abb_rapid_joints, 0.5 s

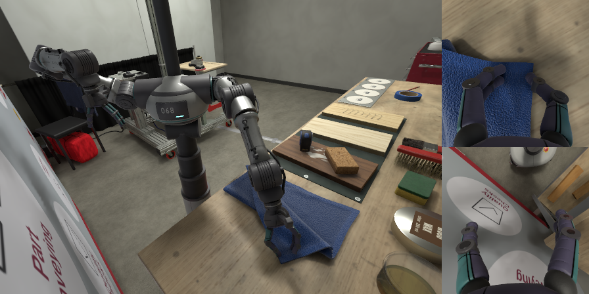R joints 155 50 56 123 -48 -88 -31, 235 -175 210, 0 0 -100, 0 100 0, 83, tips 0 -50 96, 8 49 97, -8 49 97. L joints 104 8 -8 48 -6 -23 96, 536 300 11, 51 21 -83, 21 -97 -11, 23, tips 0 17 96, 8 -16 97, -8 -18 97. Torso joints 346. Camera 796 189 456, -84 -4 -54, 0 100 -8
T_ROB_R: MoveAbsJ [154.9,50.5,55.5,123.0,-48.3,-88.0,-30.7], vmax, fine, tool0;
T_ROB_R: g_MoveTo 83.2;
T_ROB_R: Set_thumb [0.0,-49.9,96.1];
T_ROB_R: Set_index [7.6,49.0,96.9];
T_ROB_R: Set_middle [-7.6,49.0,96.9];
T_ROB_L: MoveAbsJ [104.1,8.2,-7.5,48.4,-5.7,-23.0,96.5], vmax, fine, tool0;
T_ROB_L: g_MoveTo 23.1;
T_ROB_L: Set_thumb [0.0,17.5,96.3];
T_ROB_L: Set_index [7.6,-16.1,96.9];
T_ROB_L: Set_middle [-7.6,-17.7,96.8];
Set_torso [345.7];

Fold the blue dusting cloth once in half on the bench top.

T_ROB_R: MoveAbsJ [154.8,50.3,55.5,122.9,-48.3,-88.0,-30.7], vmax, fine, tool0;
T_ROB_L: MoveAbsJ [103.5,8.2,-7.5,47.8,-5.6,-23.0,96.5], vmax, fine, tool0;
T_ROB_L: g_MoveTo 6.8;
T_ROB_L: Set_thumb [0.0,7.9,96.2];
T_ROB_L: Set_index [7.6,-7.3,97.0];
T_ROB_L: Set_middle [-7.6,-10.3,97.0];
